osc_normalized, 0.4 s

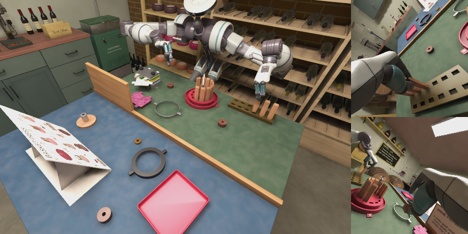R 654 108 194, 38 60 -71, 39 59 71, 24, tips 21 27 153, 22 89 154, 8 54 93. L 578 679 133, 4 28 -96, -99 -10 -7, 0, tips 21 -46 153, 24 -72 154, 9 -54 90. Base. Camera 1450 778 660, -58 -45 -67, -62 79 1

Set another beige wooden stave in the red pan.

[0.000, 0.000, 0.000, 0.000, 0.000, 0.000, 0.61, 0.000, 0.000, 0.000, 0.000, 0.000, 0.000, 0.000, 0.000, 0.000, -0.116, -0.393, 0.367, -0.007, 0.009, -0.383, 1.00, 0.000, 0.000, 0.000, 0.000, 0.000, 0.000, 0.000, -0.004, -0.032, 0.000, 0.000, 0.000]
